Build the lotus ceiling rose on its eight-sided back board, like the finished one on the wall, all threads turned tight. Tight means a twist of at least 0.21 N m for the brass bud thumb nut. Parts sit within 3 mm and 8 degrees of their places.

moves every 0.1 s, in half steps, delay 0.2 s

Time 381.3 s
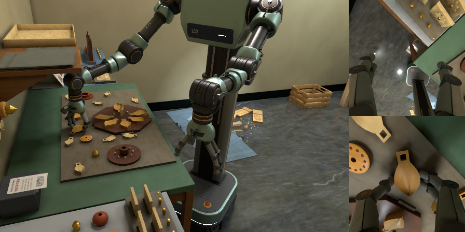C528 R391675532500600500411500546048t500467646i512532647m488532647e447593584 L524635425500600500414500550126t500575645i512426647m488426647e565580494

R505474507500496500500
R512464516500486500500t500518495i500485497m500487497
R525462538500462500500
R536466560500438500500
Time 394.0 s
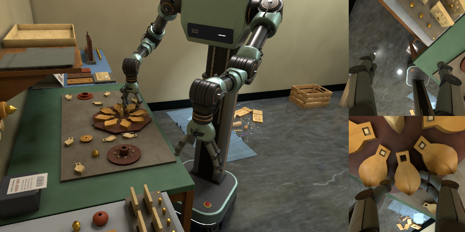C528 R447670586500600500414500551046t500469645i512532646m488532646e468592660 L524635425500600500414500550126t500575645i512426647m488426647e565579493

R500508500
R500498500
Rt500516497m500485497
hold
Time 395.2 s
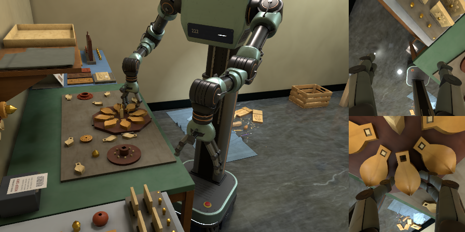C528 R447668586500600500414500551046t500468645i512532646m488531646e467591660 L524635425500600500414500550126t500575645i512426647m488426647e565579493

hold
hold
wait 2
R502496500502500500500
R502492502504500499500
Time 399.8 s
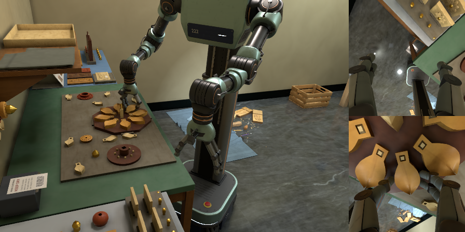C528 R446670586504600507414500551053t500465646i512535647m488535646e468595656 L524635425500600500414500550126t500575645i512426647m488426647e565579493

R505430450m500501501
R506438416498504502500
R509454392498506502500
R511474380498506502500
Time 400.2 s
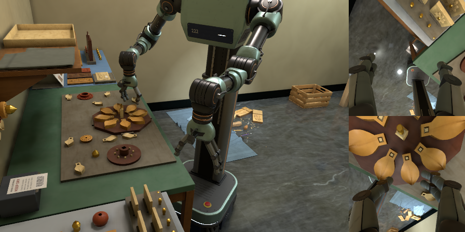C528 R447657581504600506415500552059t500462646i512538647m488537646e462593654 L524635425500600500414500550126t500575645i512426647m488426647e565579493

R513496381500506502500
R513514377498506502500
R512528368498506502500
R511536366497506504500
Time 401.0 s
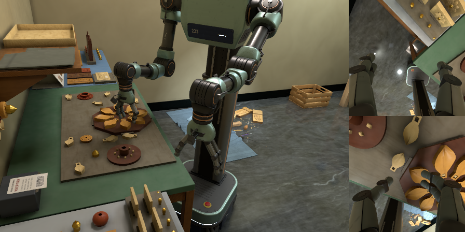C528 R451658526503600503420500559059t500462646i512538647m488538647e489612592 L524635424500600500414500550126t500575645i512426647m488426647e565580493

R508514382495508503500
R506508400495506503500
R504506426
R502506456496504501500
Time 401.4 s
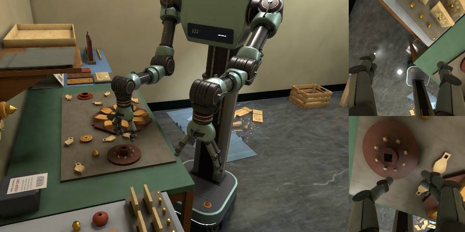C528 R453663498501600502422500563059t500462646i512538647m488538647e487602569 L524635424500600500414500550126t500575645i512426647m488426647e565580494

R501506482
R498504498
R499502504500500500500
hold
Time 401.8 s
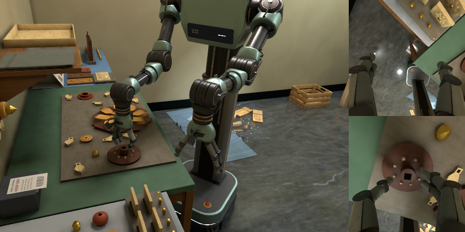C528 R454665486500600500424500565059t500462646i512538647m488538647e484595559 L524635424500600500414500550126t500575645i512426647m488426647e565580494

hold
hold
hold
R499498504
R499498506
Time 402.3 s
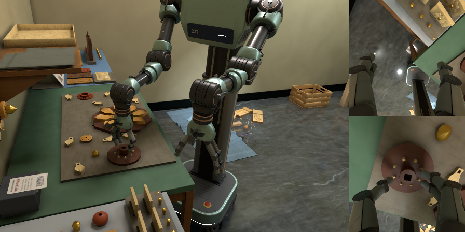C528 R454665486500600501424500564059t500462646i512538647m488538647e484595559 L524635424500600500414500550126t500575645i512426647m488426647e565580494

hold
hold
hold
R500502502t500505500i500495500m500495500
R499508504
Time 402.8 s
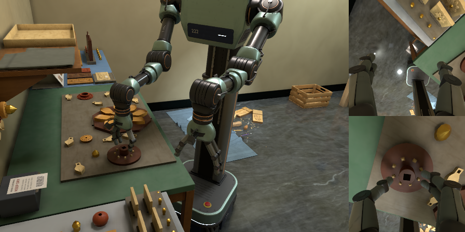C528 R454665486500600500424500565059t500462646i512538647m488538647e484595559 L524635424500600500414500550126t500575645i512426647m488426647e565580494

R501514504498500500500t500501500i500499500m500499500
R501518504t500505499i500496499m500496499
R501516504t500501500i500499500m500499500
R500510502t500506499i500495499m500495499
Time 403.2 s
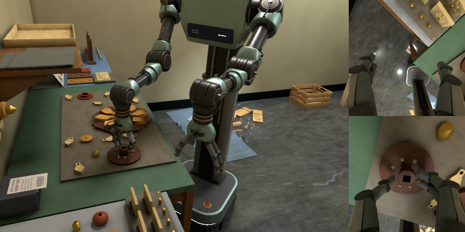C528 R454668486500600500424500565052t500465646i512534647m488534647e484595559 L524635424500600500414500550126t500575645i512426647m488426647e565580494

R502504502t500500501i500499500m500499500
Rt500499500
R502498502
hold
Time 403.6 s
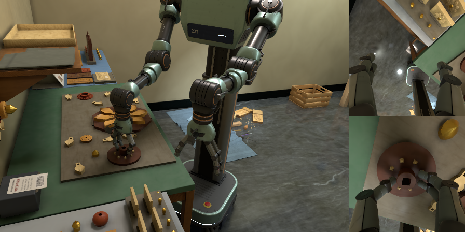C528 R454670486500600500424500565046t500468645i512531646m488531646e483595559 L524635424500600500414500550126t500575645i512426647m488426647e565580494

Rt500504500i500496500m500496500
Rt500512500i500489500m500489500
Rt500509500i500493500m500492500
Rt500505499m500496499
Rt500508497i500494498m500495498
R500492502t500514495i500489497m500490497
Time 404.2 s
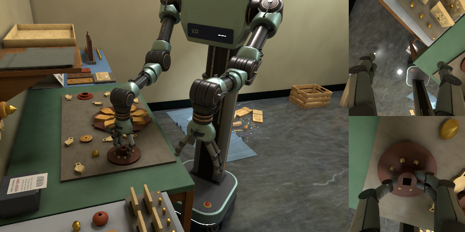C528 R454670486500600500424500565034t500474646i512525647m488525647e483595559 L524635424500600500414500550126t500575645i512426647m488426647e565580494

R499486504t500515495i500488496m500490497
R496476512t500516495i500486496m500488497
R490468525500502500500m500488497
R474462553500506502500i500486496
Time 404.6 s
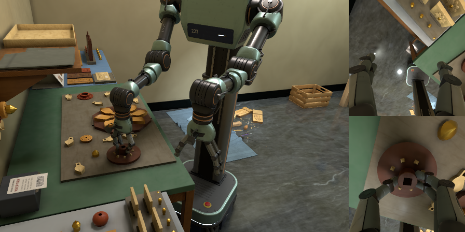C528 R454669486500600500424500565032t500475645i512525646m488524646e483595559 L524635424500600500414500550126t500575645i512426647m488426647e565580494

R458460583502510500500
R449458608502514500500
R449454616500514500500
R454448623500514500500
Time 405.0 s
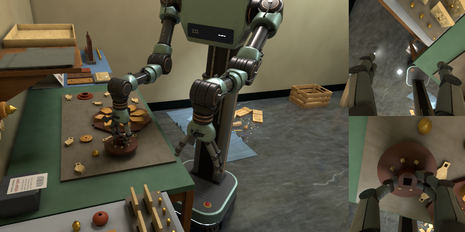C528 R448662497500600500426500568032t500475645i512525646m488523646e484602569 L525635424500600500414500550126t500575645i512426647m488426647e565580494

R462444626500514500500
R472446627500516500500
R482448629502516500500
R490458632502516498500
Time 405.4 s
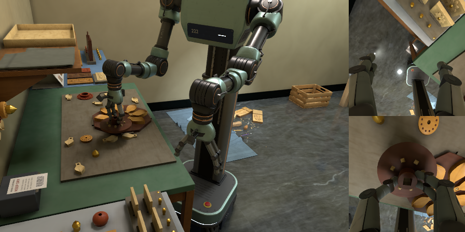C528 R438652523500600499434500575032t500475645i512525646m488523646e478610591 L524635425500600500414500550126t500575645i512426647m488426647e565580493

R498470629500514498500
R502484615500512500500
R505494594502510500500
R506500557502508498500
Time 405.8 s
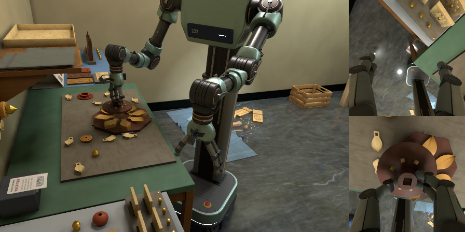C528 R436643550500600499443500582031t500475645i512524646m488523646e465608621 L524635425500600500414500550126t500575645i512426647m488426647e565580493

R505504523
R501506504
R502504502
R502500502
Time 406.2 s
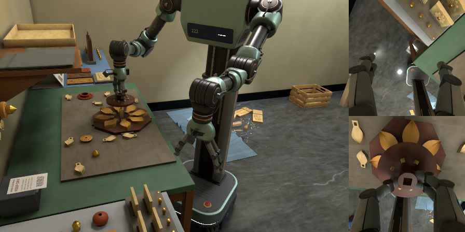C528 R436643563500600500447500585031t500475645i512524646m488523646e456599639 L524634425500600500414500550126t500575645i512426647m488426647e565579493

hold
hold
hold
hold
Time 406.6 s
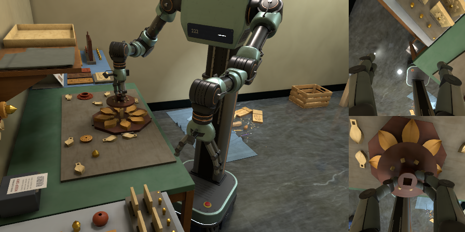C528 R436644564500600500447500585031t500475645i512524646m488523646e457599639 L524635425500600500414500550126t500575645i512426647m488426647e565579493

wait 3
R504496501
hold
R502498500
hold
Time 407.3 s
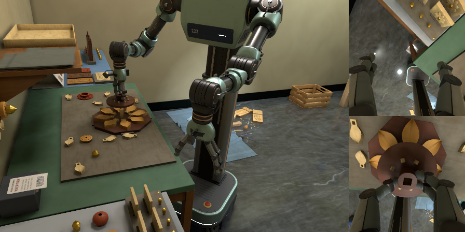C528 R437644564500600500447500585031t500475645i512524646m488523646e457599639 L524635425500600500414500550126t500575645i512426647m488426647e565579493

hold
R502498500
R504500503498500500500
R504504503
R504508503
R502508502
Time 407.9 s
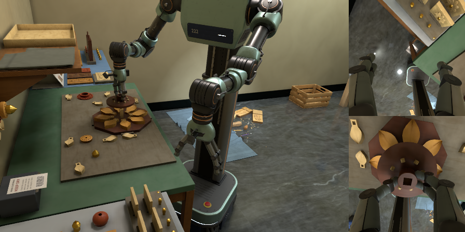C528 R437645563500600500447500585031t500475645i512524646m488523646e457599640 L524635425500600500414500550126t500575645i512426647m488426647e565579493

R502508500
R502508500
R502508500
R502508502
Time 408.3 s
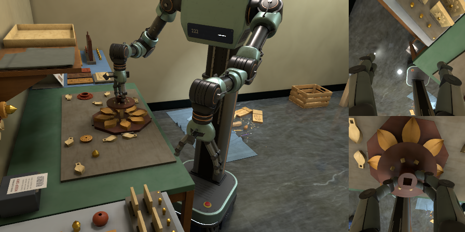C528 R437647564500600500447500585031t500475645i512524646m488523646e458600640 L524635425500600500414500550126t500575645i512426647m488426647e565579493

R502510502
R502510502500500502500
R504508501
R504508501
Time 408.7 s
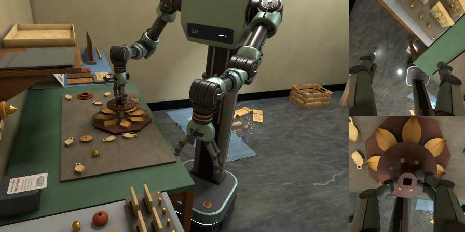C528 R437649564500600500447500585031t500475645i512524646m488523646e460601639 L524635425500600500414500550126t500575645i512426647m488426647e565579493

R502508502
R502510502
R502508502
R502508500
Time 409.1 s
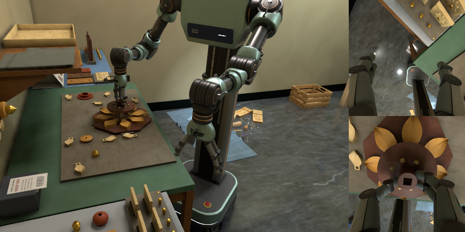C528 R437652564500600500447500585031t500475645i512524646m488523646e462602639 L524635425500600500414500550126t500575645i512426647m488426647e565579493

R502508500
R502508500
R502508502
R502510502
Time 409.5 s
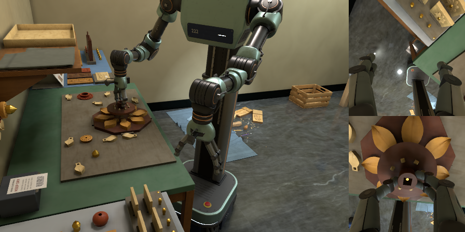C528 R437654563500600500447500585031t500475645i512524646m488523646e464603639 L524635425500600500414500550126t500575645i512426647m488426647e565579493

R502510500
R502508500
R502508500
R502508502
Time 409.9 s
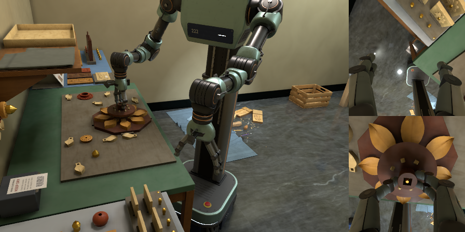C528 R437657564500600500447500585031t500475645i512524646m488523646e465604638 L524635425500600500414500550126t500575645i512426647m488426647e565579493

R502508502
R502508500
R502508500
R500508500
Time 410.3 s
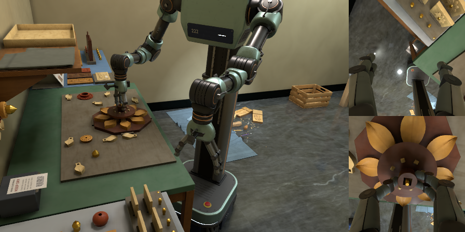C528 R437659564500600500447500585032t500475645i512524646m488523646e466604638 L524635425500600500414500550126t500575645i512426647m488426647e565579493

R502508502
R502508500
R502510500
R500506500
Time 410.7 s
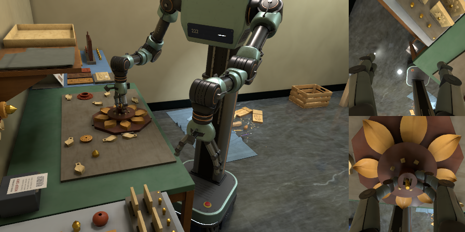C528 R437662563500600500447500585032t500475645i512524646m488523646e468605637 L524635425500600500414500550126t500575645i512426647m488426647e565579493

hold
hold
Rt500512497i500489497m500491498
R502500502500502500500t500504499i500496499m500497499
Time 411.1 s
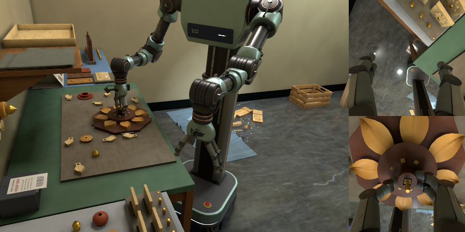C528 R437664563500600500447500585032t500475645i512524646m488523646e469606637 L524635425500600500414500550126t500575645i512426647m488426647e565579493

Rt500499500i500501500m500501500
R502498500500500500500t500498500i500502500m500502500
R502490500500498500500t500497500i500503500m500503500
R502480502t500496500i500504500m500504500
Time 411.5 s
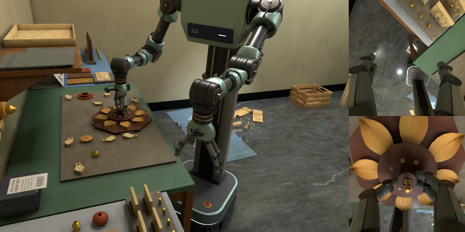C528 R437664563500600500448500585034t500474645i512525646m488524646e469606637 L524635425500600500414500550126t500575645i512426647m488426647e565579493

R502468502t500495500i500506500m500507500
R500460498t500496500i500504500m500505500
R492466485
R484478468500502500500
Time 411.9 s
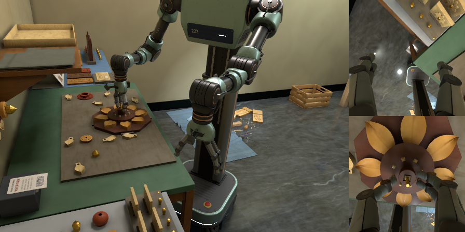C528 R437659563500600500447500585044t500469645i512530646m488530646e467605638 L524635425500600500414500550126t500575645i512426647m488426647e565579493

R470498437500504500500t500499500
R464510410500506500500
R471518393500506500500
R484522387500506500500
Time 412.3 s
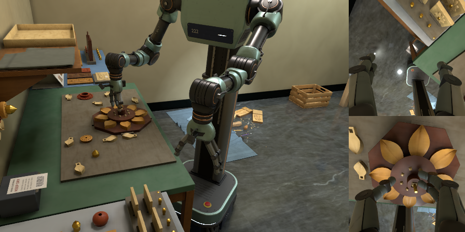C528 R432656553500600499449500586047t500467645i512532646m488531646e465607628 L524635425500600500414500550126t500575645i512426647m488426647e565579493

R504526383500508500500
R520528390500508502500
R530526403
R529524421500504502500
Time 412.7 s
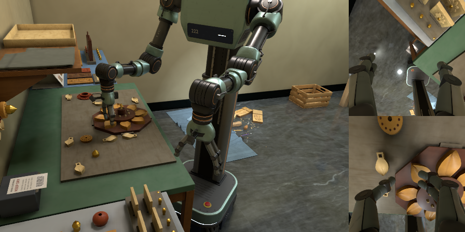C528 R430662528501600500454500589047t500467645i512532646m488531646e470610599 L524635424500600500414500550126t500575645i512426647m488426647e565580493

R519522454
R511520481
R504516499
R502510502
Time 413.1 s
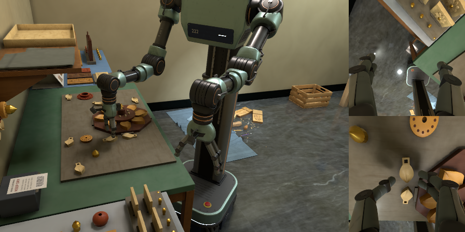C528 R434668514500600501456499590047t500467645i512532646m488531646e475607582 L525635424500600500414500550126t500575645i512426647m488426647e565580494

hold
R500500502
hold
hold
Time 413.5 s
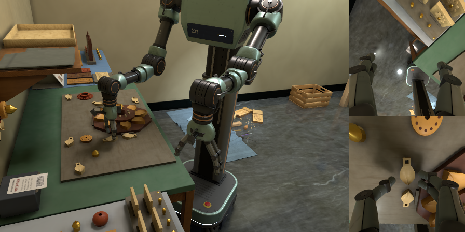C528 R435670514500600500456500590047t500467645i512532646m488531646e476607582 L524635425500600500414500550126t500575645i512426647m488426647e565580494

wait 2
R502502502498502500500
R502510500t500504500i500497500m500497500
R502516500t500502500i500498500m500498500
R502520500t500506499i500496499m500496499
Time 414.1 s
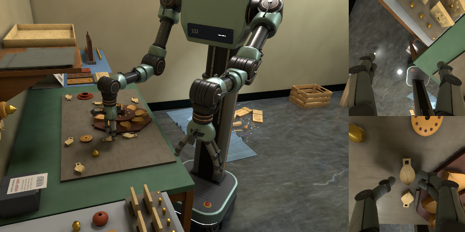C528 R435670514500600500456500590047t500467645i512532646m488531646e476607582 L524635424500600500414500550126t500575645i512426647m488426647e565580493

R502518502t500500501i500499500m500500501
R502512502t500499500
R502504500i500501501m500501501
R502500500t500499500
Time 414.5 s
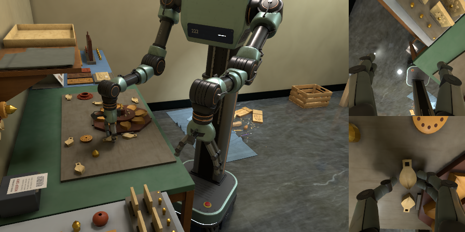C528 R435674513500600500457500590040t500471645i512529646m488529646e476607582 L524635424500600500414500550126t500575645i512426647m488426647e565580493

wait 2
Rt500508500i500491500m500491500
Rt500512500i500488500m500488500
Rt500503500i500499500m500498500
Rt500504499i500497499m500497499
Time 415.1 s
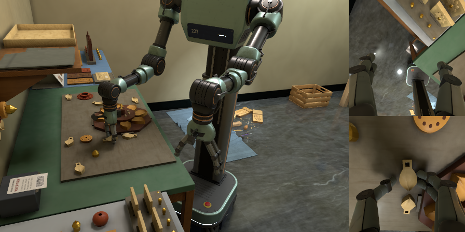C528 R435675513500600500457500590041t500471645i512528647m488529647e476607582 L524635425500600500414500550126t500575645i512426647m488426647e565580493

R502494502t500510496i500492497m500494497
R502486502t500515495i500487496m500489496
R502472502t500509497i500491497m500494498
R503464506t500510497i500490497m500493498
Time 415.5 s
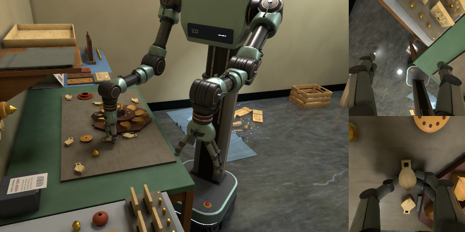C528 R435675513500600500457500590032t500475645i512525647m488524647e476607582 L524635424500600500414500550126t500575645i512426647m488426647e565580493

R513462522502496500500
R528462542502494500500
R545464569500490500500t500511497
R555466595500486500500
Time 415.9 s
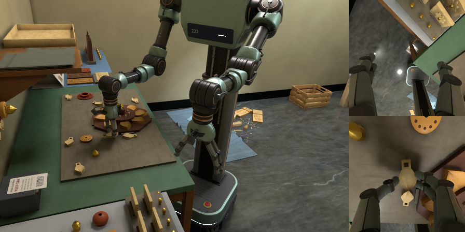C528 R436668515500600500456500590030t500476645i512524646m488523646e477608584 L524635424500600500414500550126t500575645i512426647m488426647e565580493

R555468611500484500500t500512496i500489497m500491498
R546470616500484500500t500514496i500488497m500490498
R530474617502482500500t500515495i500487496
R519476624502482498500m500490497
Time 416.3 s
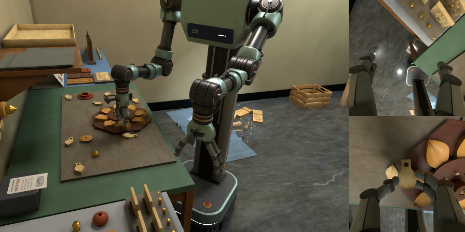C528 R446661534500600499448500585030t500476645i512524646m488523646e486614603 L525635425500600500414500550126t500575645i512426647m488426647e565580493

R505482622500484498500
R498488617500484500500
R497496594502488500500
R496504570502492498500t500510497i500491498m500493498
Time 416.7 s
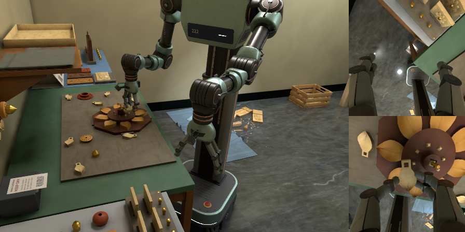C528 R451656560499600499437500578030t500476645i512524646m488522646e482611633 L525635424500600500414500550126t500575645i512426647m488426647e565579493

R497516536500496498500
R500526514
R502528502
R502522500
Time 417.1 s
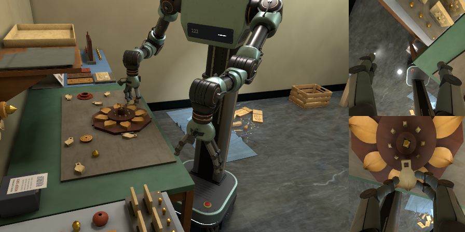C528 R450657575500600500432500573030t500476645i512524647m488523646e470599652 L524635425500600500414500550126t500575645i512426647m488426647e565579493

R502512502
hold
hold
hold
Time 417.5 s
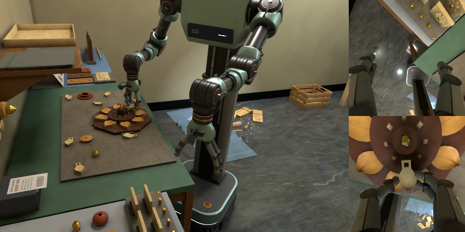C528 R450662575500600500432500573030t500476645i512524647m488523646e473600652 L524635425500600500414500550126t500575645i512426647m488426647e565579493

R500498500
R498498498
R496498497500502500500
R498502498
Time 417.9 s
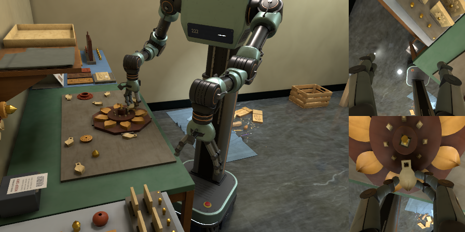C528 R450662575500600500432500573030t500476645i512524647m488523646e473600652 L524635425500600500414500550126t500575645i512426647m488426647e565579493

R500508500
R500510502
R502506502
R502506500500500502500i500490497
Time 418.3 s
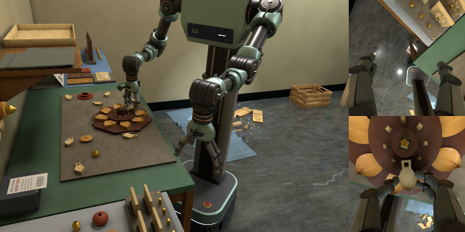C528 R449663575500600500433500574030t500476645i512524647m488523646e474601651 L524635425500600500414500550126t500575645i512426647m488426647e565579493

R500510500t500512496i500488497m500491498
R500510500t500514495m500490497
Ri500487497m500489497
R498502500t500514495
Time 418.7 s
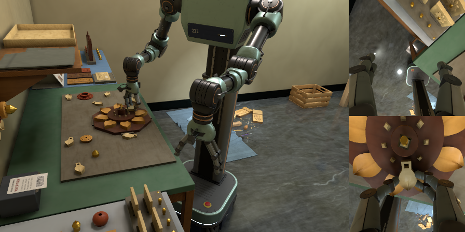C528 R449665575500600500433500574030t500476645i512524646m488523647e475602650 L525635425500600500414500550126t500575645i512426647m488426647e565579493

hold
hold
R498488500
R498476500
R498480500
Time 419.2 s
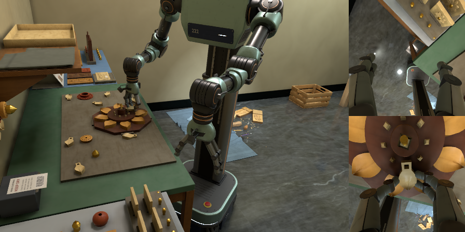C528 R449666575500600500433500574030t500477645i512524646m488523647e476602650 L525635425500600500414500550126t500575645i512426647m488426647e565579493

Rt500509497i500490497m500493498
hold
hold
hold
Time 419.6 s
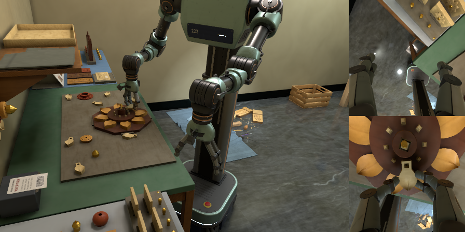C528 R449663575500600500433500574030t500476645i512524647m488523647e473601651 L524635424500600500414500550126t500575645i512426647m488426647e565579493

R502498502
hold
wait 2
R502496502500500498500
R502494502503500494500
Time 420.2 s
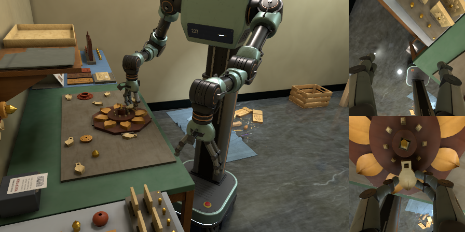C528 R449662575500600500433500574030t500476645i512524647m488523647e473601651 L524635425500600500414500550126t500575645i512426647m488426647e565579493

R502494502505500493500
R502494500507500493500
R502498500507500491500
R502502500507500491500
